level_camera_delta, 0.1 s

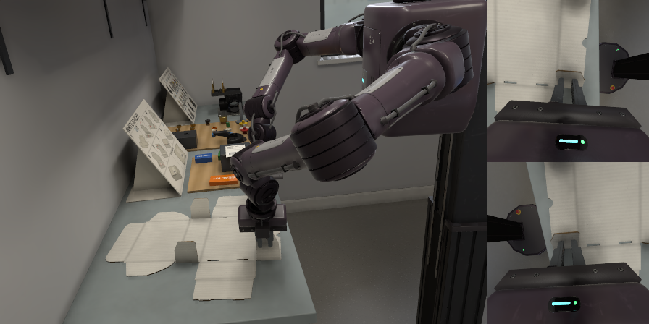R 19 568 1046, -2 93 -37, -100 0 6, 14. L 7 568 848, 2 93 37, 100 0 -7, 14. Base. Camera 1476, -3 38 92, 100 8 0

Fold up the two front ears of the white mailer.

R499513484503500500500 L501514516497500500500 B500500500
